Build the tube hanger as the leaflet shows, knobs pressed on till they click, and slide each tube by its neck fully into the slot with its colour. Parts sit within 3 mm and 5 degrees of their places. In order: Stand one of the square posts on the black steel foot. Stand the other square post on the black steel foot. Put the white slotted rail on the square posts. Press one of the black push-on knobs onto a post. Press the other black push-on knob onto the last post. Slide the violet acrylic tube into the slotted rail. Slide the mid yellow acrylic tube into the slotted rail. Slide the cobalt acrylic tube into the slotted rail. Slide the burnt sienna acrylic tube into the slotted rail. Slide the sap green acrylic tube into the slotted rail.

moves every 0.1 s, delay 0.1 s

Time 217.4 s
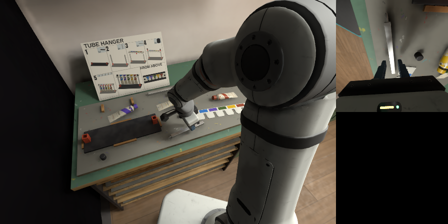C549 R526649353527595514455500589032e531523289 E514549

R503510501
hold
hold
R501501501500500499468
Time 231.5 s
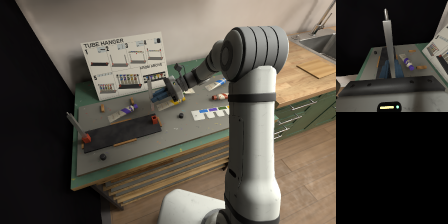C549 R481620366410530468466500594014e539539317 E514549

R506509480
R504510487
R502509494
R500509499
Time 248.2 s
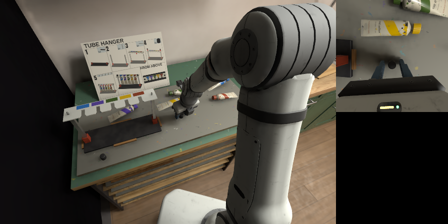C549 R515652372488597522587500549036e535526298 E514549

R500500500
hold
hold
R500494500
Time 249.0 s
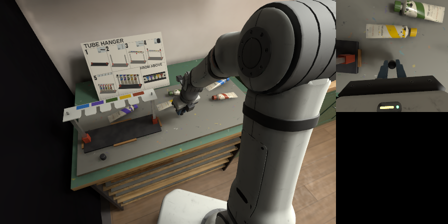C549 R514641372488597522586500550021e536523291 E514549

R479444495499492500500
R474438492499489500500
R471436491499488500500
R468438490499488500500
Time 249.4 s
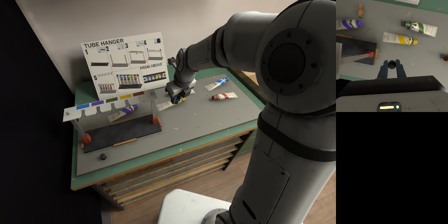C549 R504617369485597519579500561021e537519279 E514549

R464441489500488500500
R460449486500488501500
R459459485500489501500
R465477488500491501500
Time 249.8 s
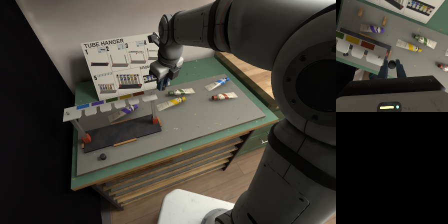C549 R489596364482597517568500573021e536517272 E514549

R476497492500495501500
R488508496500498501500
R496507499
hold
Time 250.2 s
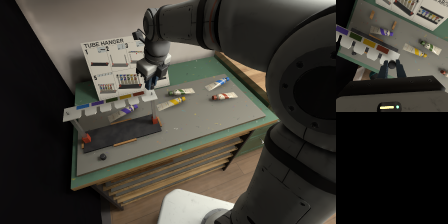C549 R482596362481597516564500577021e535517272 E514549

hold
R500507500
R500513500
R500515500
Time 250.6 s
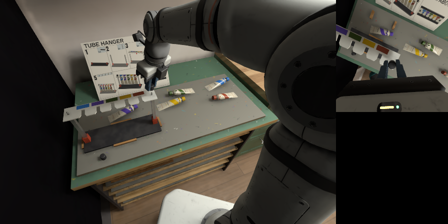C549 R482599362481597516564500577021e534517273 E514549

R500511501
R500508500
R500507500
R500505500
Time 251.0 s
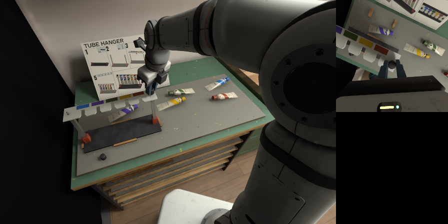C549 R482603362481597516564500577021e534518274 E514549

hold
R500500500
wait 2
R500503500
R500506500
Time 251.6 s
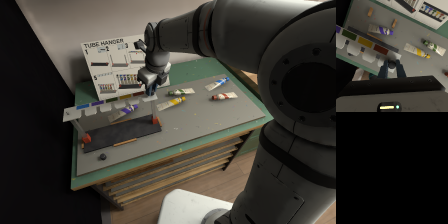C549 R482604362481597516564500577021e534518274 E514549

R500508500
R500508500
R500508500
hold
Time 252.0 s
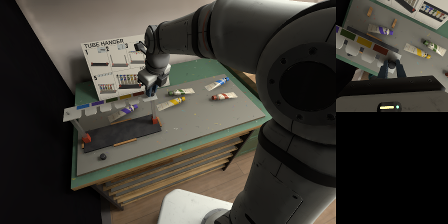C549 R482605362480597517564500576021e533518275 E514549

hold
R500505500
R500502500
R500499500
R500497500
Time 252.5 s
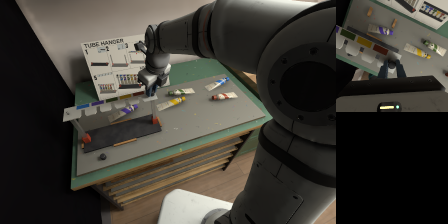C549 R482605362481597516564500577021e534518274 E514549

hold
R501497499
hold
hold
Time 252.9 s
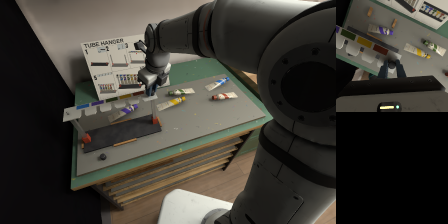C549 R483604362480597516564500577021e534518274 E514549

hold
R500501500500500499520
R500502500
hold
hold
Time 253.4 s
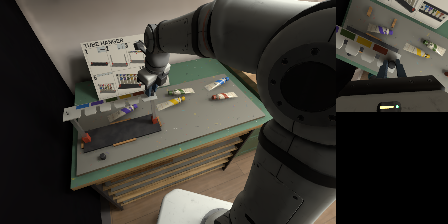C549 R483604362481597516564500576032e534518274 E514549

hold
hold
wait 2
R502489498
R503478495
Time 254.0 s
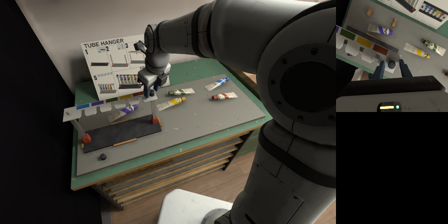C549 R483604362481597516564500577041e534518273 E514549

R502472489500498501500
R497477481500497502500
R487491468500495502500
R477505456501493503500
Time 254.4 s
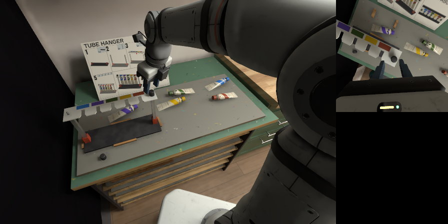C549 R482595356479597516562501578041e537516266 E514549

R469518450501490504500
R466528451501489505500
R463537458501489505500
R460543464501490505500
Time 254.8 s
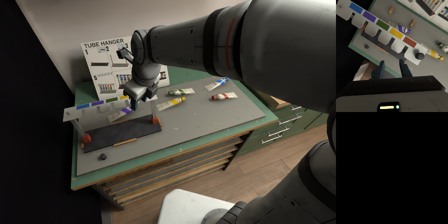C549 R470603337472595514551502586041e539515259 E514549

R458547470501490505500
R458548474501490505500
R459548476502491504500
R460546477502491503500
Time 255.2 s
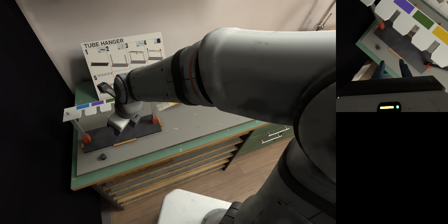C549 R454622325465593512538503592041e530517266 E514549

R465540479503493503500
R471533483503494503500
R479524487502496502500
R486517492501497501500
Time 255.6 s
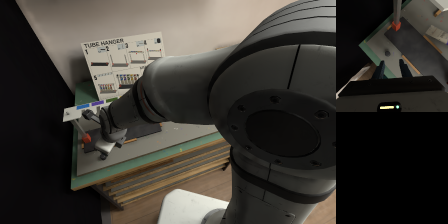C549 R441637317460591512529500596041e518520271 E514549

R493508496
hold
hold
R500500500
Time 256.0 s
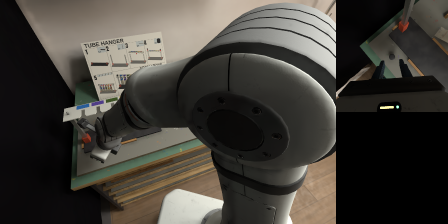C549 R438640315460591511528500596041e516521272 E514549

hold
R498504501
R494512502
R490519503
R489522503
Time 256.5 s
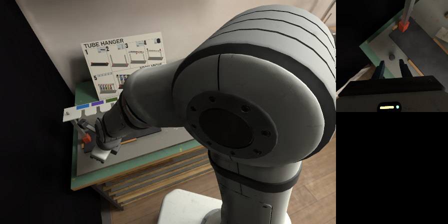C549 R437643316460591511528500596041e512523274 E514549

R491520503501500500500
R492517503
R495512502
R498506501
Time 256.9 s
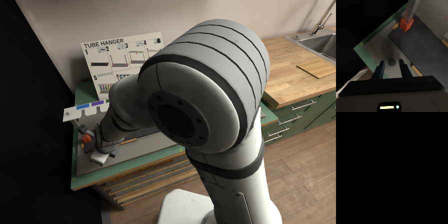C549 R433650317460591512528499596041e507525277 E514549

hold
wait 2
R500500500500500500460
hold
hold
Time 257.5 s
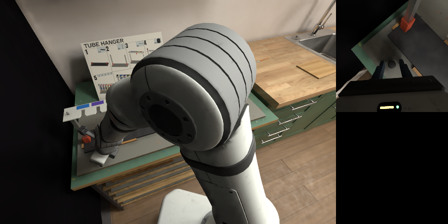C549 R433652317460591512528499596041e506526278 E514549

hold
hold
hold
hold
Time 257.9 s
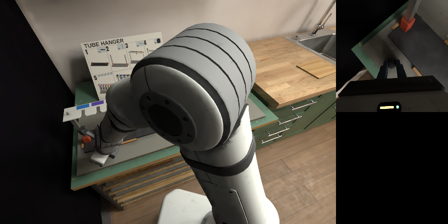C549 R433652317460591512528499596021e506526278 E514549

hold
R500493500
R500482500
R499469499
R497461497499499501500
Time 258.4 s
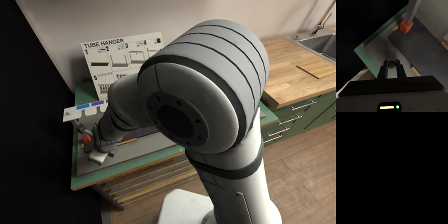C549 R432645317460591512528499596021e509524275 E514549

R493452497499497502500
R490443498499496503500
R488435502499496502500
R486433508499496501500
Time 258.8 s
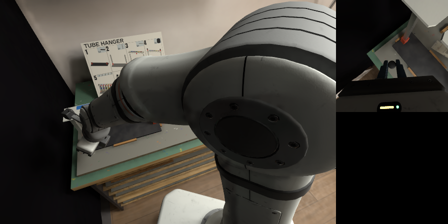C549 R429623316457590509523501597021e519519269 E514549

R483436516500496500500
R479440524500496499500
R477449531500497499500
R477462536501498499500
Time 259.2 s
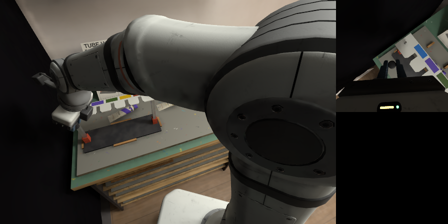C549 R421599325457590507518501598021e519520270 E514549

R482480532
R488499521501500499500
R494508510
hold
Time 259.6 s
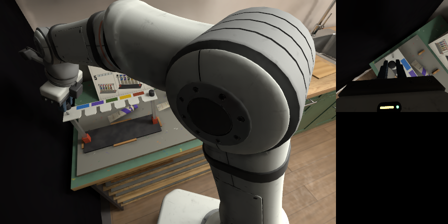C549 R416595334458591507518500598021e513523276 E514549

hold
R501500500
hold
R499501501
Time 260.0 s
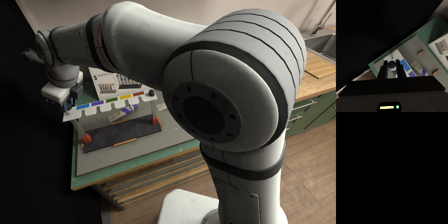C549 R416596335458591508518500598021e513523276 E514549

R491505502
R484509503
R486513503
R493513502
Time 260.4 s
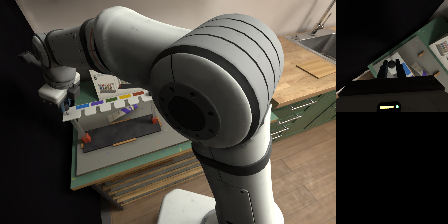C549 R411599336459591507518500598021e509525278 E514549

R499511500500500500500
R500510500
R500506500
R500502500
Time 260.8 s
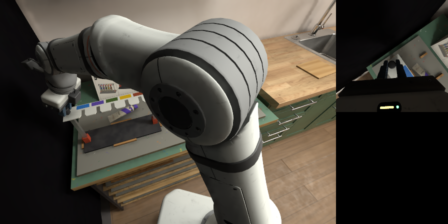C549 R411603336459591507518500598021e508526279 E514549

hold
hold
R500503500
R499505500
R499507500
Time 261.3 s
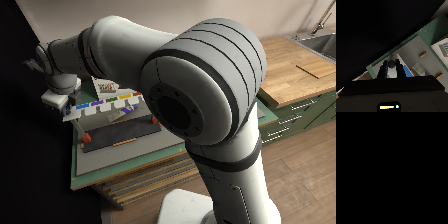C549 R411604336459591507518500598021e507526279 E514549

R499507500
R500506500
hold
hold
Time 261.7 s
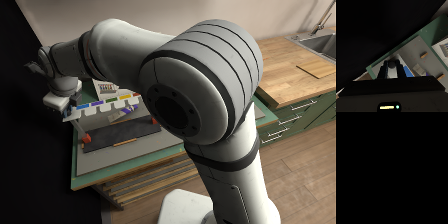C549 R410605336458591508518500598021e507526280 E514549

R501501500
R501497500
hold
hold
R501498500
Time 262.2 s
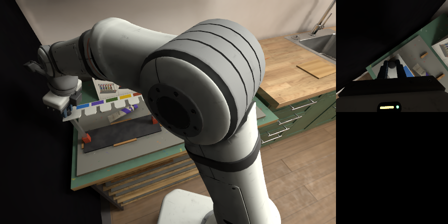C549 R411604336459591507518500598021e508526279 E514549

hold
hold
hold
R500501500500500500520
R500502500
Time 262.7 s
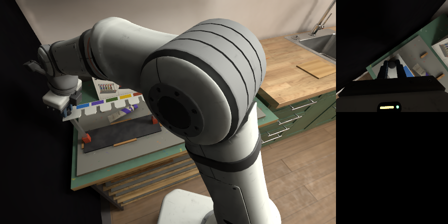C549 R411604336458591507518500598021e508526279 E514549

hold
hold
hold
hold
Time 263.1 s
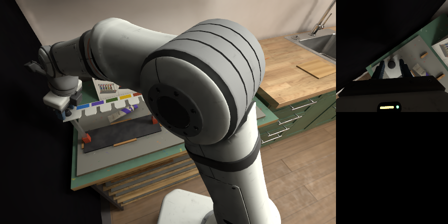C549 R411605336458591507518500598041e508526279 E514549

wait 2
R505489499
R509478499
R513472504500498499500
R515478514499496498500
R515490532498491497500
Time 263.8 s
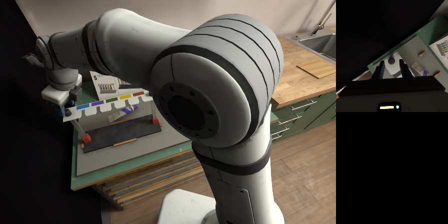C549 R414596337459591507516500599041e511524279 E514549

R516503547497486498500
R517515556497481500500
R519523558498478504500
R523528555500476508500
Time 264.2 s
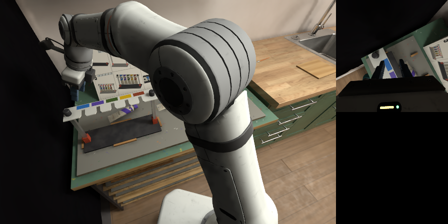C549 R421599356460592494495504600041e507532294 E514549

R527531552502476510500
R532535546504478512500
R536537541506480514500
R541539535508483515500
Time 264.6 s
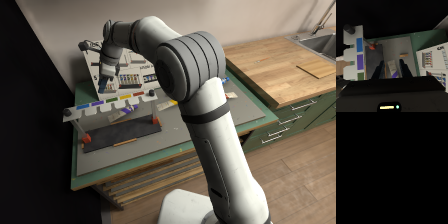C549 R430610374452586483467500594041e508539308 E514549

R544540529509485515500
R547540521509489513500
R548539514509492511500
R545534507508496508500
